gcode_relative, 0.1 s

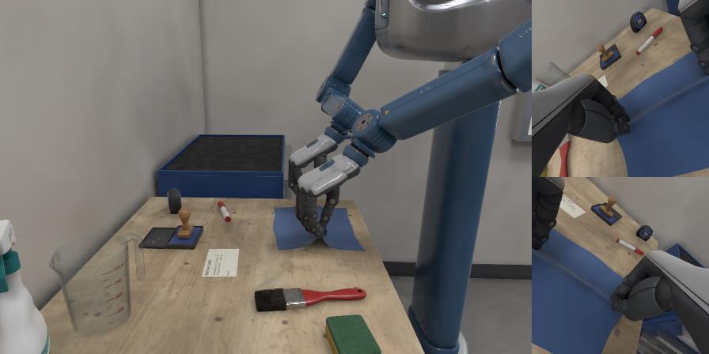R 398 209 49, -2 1 -100, 100 8 -2, 0, tips 21 57 177, 30 73 179, 6 72 177, -18 70 173, -40 73 155. L 383 421 50, -1 0 -100, -100 -9 1, 0, tips 22 -58 178, 30 -77 179, 6 -72 178, -18 -70 173, -39 -73 155. Camera 465 1321 462, 5 -95 -30, -100 -6 0

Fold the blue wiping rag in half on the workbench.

T1 G91 G1 X-2.4 Y-0.5 Z19.2
T2 G91 G1 X-2.7 Y-0.3 Z19.5
